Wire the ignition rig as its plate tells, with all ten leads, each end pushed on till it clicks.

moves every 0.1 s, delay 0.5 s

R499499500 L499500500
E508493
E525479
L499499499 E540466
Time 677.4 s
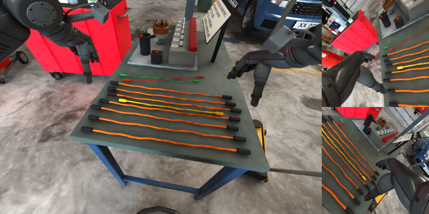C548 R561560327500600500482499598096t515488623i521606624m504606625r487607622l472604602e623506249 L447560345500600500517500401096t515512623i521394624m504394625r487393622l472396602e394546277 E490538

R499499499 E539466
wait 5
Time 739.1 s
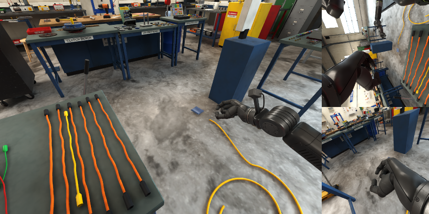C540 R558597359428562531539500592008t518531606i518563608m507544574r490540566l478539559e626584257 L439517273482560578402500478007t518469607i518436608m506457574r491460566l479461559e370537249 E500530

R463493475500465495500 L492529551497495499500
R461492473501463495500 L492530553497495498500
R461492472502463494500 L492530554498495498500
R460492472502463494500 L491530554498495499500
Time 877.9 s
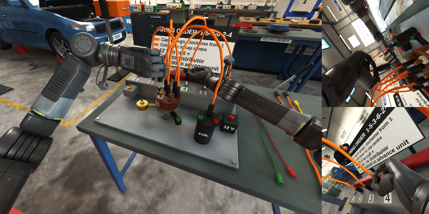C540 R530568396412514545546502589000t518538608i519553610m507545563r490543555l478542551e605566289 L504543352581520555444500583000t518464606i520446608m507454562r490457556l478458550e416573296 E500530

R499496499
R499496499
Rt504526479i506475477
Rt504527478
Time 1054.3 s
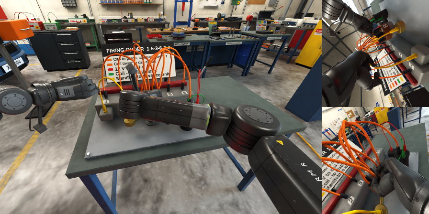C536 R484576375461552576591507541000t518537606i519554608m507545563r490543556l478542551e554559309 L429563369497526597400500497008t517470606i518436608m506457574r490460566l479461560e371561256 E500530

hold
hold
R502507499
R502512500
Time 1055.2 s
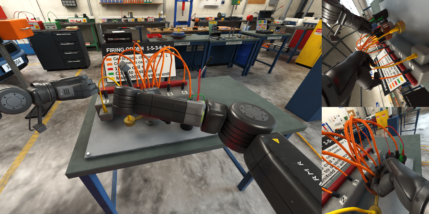C536 R484577374468560573591499541000t518537606i519554608m507545563r490543556l478542551e551557309 L430563369497526597400500497008t517470606i518436608m506457574r490460566l479461560e371561256 E500530

Ri505476482
Rt503526483
hold
hold
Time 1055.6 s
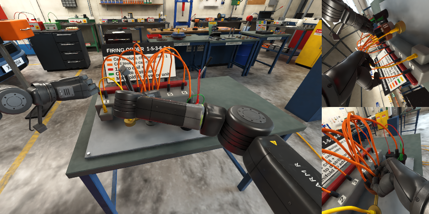C536 R484579375468559574591499541000t519537605i519554606m507545563r490543556l478542551e551559309 L429563369497525597400500497008t517470606i518436608m506457574r490460566l479461560e371561257 E500530

R503515502t502524485i504478484m500500501r500499500l500500501
R502512502498500500500t501513494i502490494m500499505r500500503
R502508501499500500500t499499500i499504500m500501507r500499505l501498505
R502504500500500500500t499494502i498510501m500499509r500498505l501497508e500498500
R502502499t499492503i498512502r500499504
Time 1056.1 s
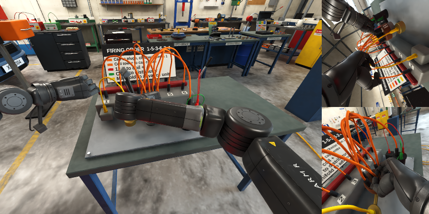C536 R484580375468559574591499541000t519537604i520554606m507545563r490543556l478542551e551560310 L430563369497525597400500497008t517470606i518436608m506457574r490460566l479461560e371561257 E500530

R503499499501500501500t499493503i498512503
R505498497502500502500t499498501i498511503m500500502r500500502
R507497496503500503500i498510502r500500502 Lt500503500i500497500
R510494492505500504500t500501499i498510502 Lt499509501i499492500
R512489487508501505500r500500502 L502499497t498514501i498487500
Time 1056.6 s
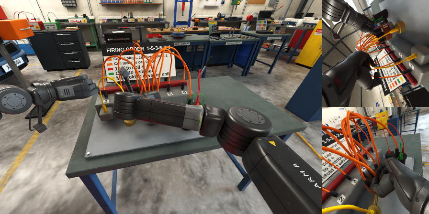C536 R484580374468560574591498541002t518534605i519557605m507544571r490542561l479539557e551558309 L430563369497526597400500497008t517470606i518436608m506457574r490460566l479461560e371561256 E500530

R512480484508501504500r500499501 L501499494t498514503i498487503
R509472484507500504500i500501501r500499501e510489500 L499499492
R506459485505500503500i501495499r500499501e507480500 L497499488i499496502
R505451487i501494499e503475500 L496500485
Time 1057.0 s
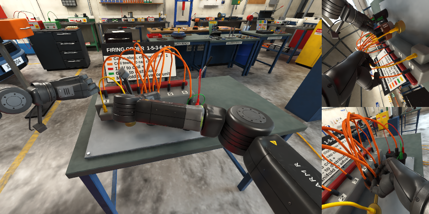C536 R484579373467557575591499541008t517530607i518563607m507544574r490542564l478539559e554559308 L430563369497526597400500497010t517471606i518435608m506457574r490460566l479461560e371561256 E500530

R505446488e501472499 L497500484
R506442489t500495500i500503499e501468497 L497499484
R507442491t499489502i499509500 L497499484
R508444494t498485503i498514502 L497500483
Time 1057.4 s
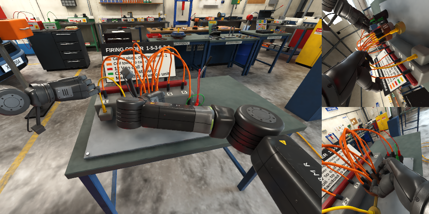C536 R487570367464547581591500541012t517530606i517570609m507544574r490541565l479539559e558555309 L429563367497526597400500496032t515486609i516421611m506457574r490460566l479461560e369561253 E500530

R509449501t498488503i498511503 L497500484500500501500
R511451508e500474494 L498499486
R513455513e502473493 L499499490
R514455516i500501500 L500499492
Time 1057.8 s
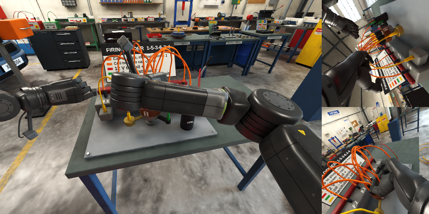C536 R489548363464546581591500541013t517528606i518567607m507544574r490540566l479539559e559543308 L427563361497526597400500496033t515487610i515420611m506457574r490460566l479461560e367559247 E500530

R514457518 L501499495
R514457518
R514458517
R514460516501499501500
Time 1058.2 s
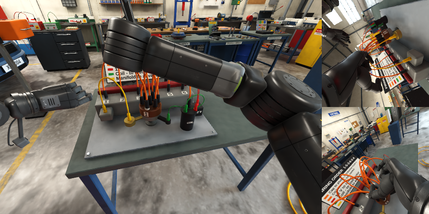C536 R493527365464546581591500540033t515514610i515579610m507544574r490540566l479539559e559532306 L425564355496526597400500496033t515487610i515420611m506457574r490460566l479461560e366558241 E500530

R512465514e493481492
R510472511e493482492
R506482506e494491495 L501498499
R504490502e496496498
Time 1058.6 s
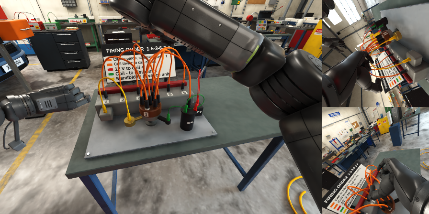C536 R498510372464546581592500540033t515514610i515580610m507544574r490540566l479539559e558524302 L425563354497526597400500497033t515487610i515420611m506457574r490460566l479461560e366558240 E500530

R502497500
hold
hold
hold
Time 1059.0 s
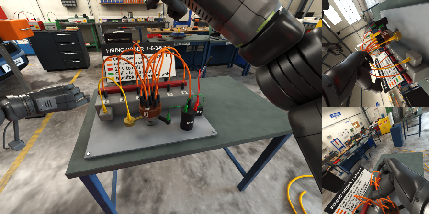C536 R502497378464546581591500541033t515514610i515580610m507544574r490540566l479539559e556518299 L425563354496526597400500496033t515487610i515420611m506457574r490460566l479461560e366558240 E500530

hold
hold
hold
hold
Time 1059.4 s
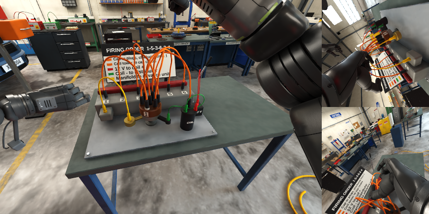C536 R502495379464545581591500541033t515514610i515580610m507544574r490540566l479539559e556517299 L425563354496526597400500496033t515487610i515420611m506457574r490460566l479461560e366558240 E500530

hold
hold
hold
hold
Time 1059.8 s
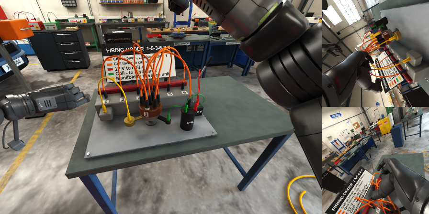C536 R502495379464545581591500541033t515514610i515580610m507544574r490540566l479539559e556517299 L425563354496526597400500496033t515487610i515420611m506457574r490460566l479461560e366558240 E500530

hold
hold
hold
hold
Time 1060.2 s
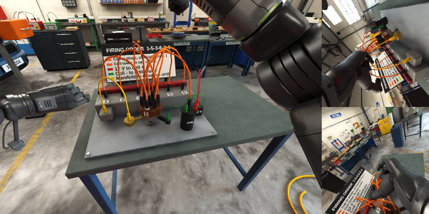C536 R502495379464545581591500541033t515514610i515580610m507544574r490540566l479539559e556517299 L425563354496526597400500496033t515487610i515420611m506457574r490460566l479461560e366558240 E500530

done
